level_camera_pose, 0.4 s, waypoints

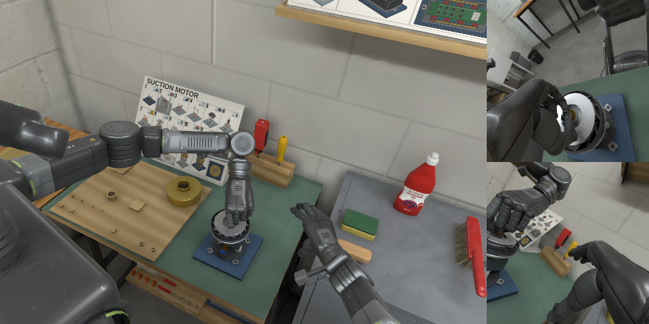R 196 716 578, -23 76 61, -16 -64 75, 96, tips 15 -12 123, 21 106 124, 4 106 125, -13 107 122, -28 104 102. L 16 739 619, 0 100 0, -1 0 100, 4, tips 17 -33 106, 18 -59 109, 6 -45 63, -10 -43 56, -22 -42 51. Base. Camera 868, 4 64 77, 100 -7 0
R549679395477576561484436575096t500500500i500500500m500500500r500500500l500500500 L504685405500600500499500600004t500500500i500500500m500500500r500500500l500500500 B500500500

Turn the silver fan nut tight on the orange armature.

L504685406500600500428500570011t501504500i499494499m500501506r500503503l500500503
